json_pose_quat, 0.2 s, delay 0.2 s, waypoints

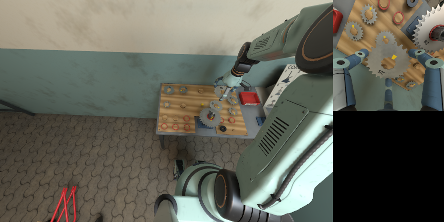R 462 -111 970, 1 -1 -100, -16 99 -1, 97, tips 0 -58 147, 49 29 147, -47 27 147. Base. Camera 36 212 1509, 46 2 -89, 4 -100 0
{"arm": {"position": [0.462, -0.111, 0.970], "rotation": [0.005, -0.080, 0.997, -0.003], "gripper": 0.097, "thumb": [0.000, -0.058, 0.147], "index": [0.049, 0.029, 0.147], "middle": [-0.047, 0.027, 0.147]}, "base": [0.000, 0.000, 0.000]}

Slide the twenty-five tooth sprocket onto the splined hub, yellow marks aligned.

{"arm": {"position": [0.340, -0.046, 0.970], "rotation": [0.000, -0.085, 0.996, 0.000], "gripper": 0.082, "thumb": [0.000, -0.050, 0.147], "index": [0.039, 0.023, 0.147], "middle": [-0.037, 0.022, 0.146]}}
